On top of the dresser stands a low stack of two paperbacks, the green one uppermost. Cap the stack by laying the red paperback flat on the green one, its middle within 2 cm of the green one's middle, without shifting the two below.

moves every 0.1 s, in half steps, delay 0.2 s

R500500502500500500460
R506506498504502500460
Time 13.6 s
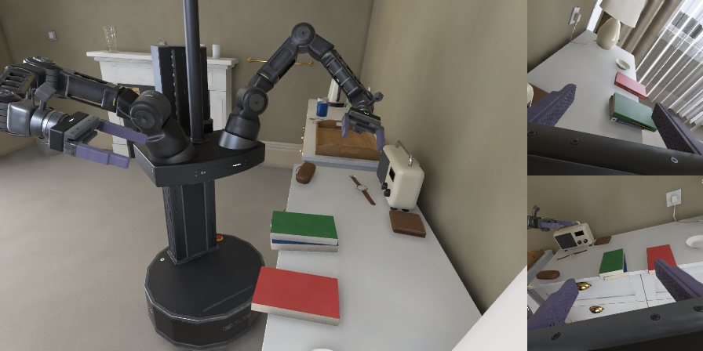C526 R432563407595531506504507400110e337537482 L582576478478529407405472514110e537505571

R513516493510504497460 L500498502
R527532488520504494500
R541546481528508494460
R548556476532510493462
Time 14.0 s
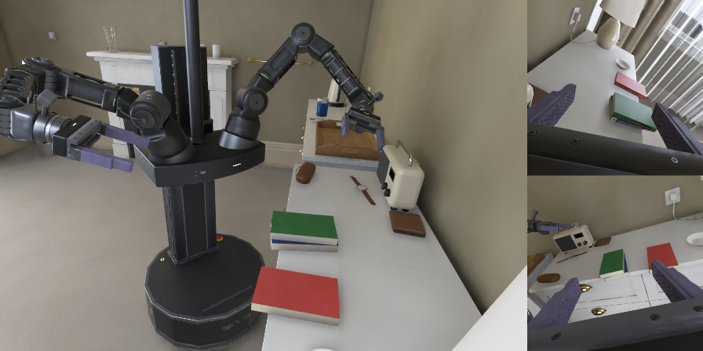C526 R434566406595529506503513401097e338537480 L582576478478529407405472514110e537505571

R548558474534510493500
R548558474534512493500e506536451
R548556474534512493500e506544453
R548556474534512493500
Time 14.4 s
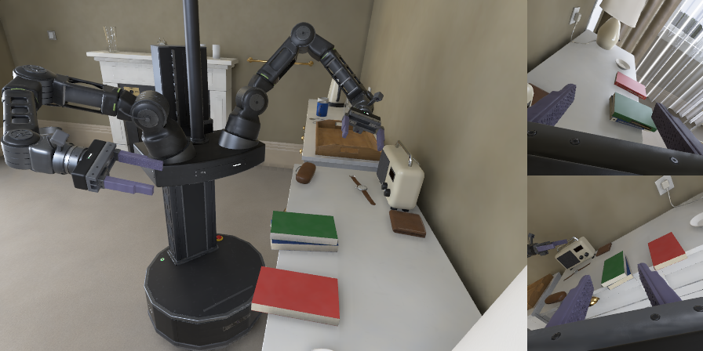C526 R445578400597522507498537407061e339542469 L582576478478529407405472514110e537505571

R548558474534512493500
R548558474532512493500
R548558474532512493500
R548558474534512493500
